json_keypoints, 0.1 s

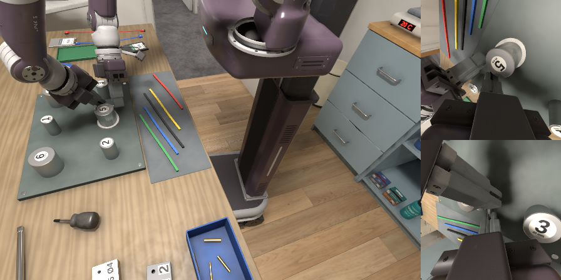R 404 30 856, -1 50 -86, 52 -74 -44, 4. L 452 40 877, -27 -47 -84, 71 50 -50, 4. Base. Camera 238 586 1317, -15 -63 -76, -99 16 6
{"right": {"points": [405.4, -31.0, 959.5, 398.0, 38.3, 861.1, 410.2, 20.8, 850.7]}, "left": {"points": [484.5, 96.3, 977.9, 460.8, 46.1, 870.8, 444.0, 34.3, 882.7]}, "base": [0.0, 0.0, 0.000]}

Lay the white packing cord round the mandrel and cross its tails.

{"right": {"points": [410.4, -23.4, 961.0, 398.5, 40.8, 859.8, 406.5, 24.9, 850.8]}, "left": {"points": [488.7, 101.2, 969.2, 463.9, 49.1, 863.5, 452.3, 36.9, 874.1]}}
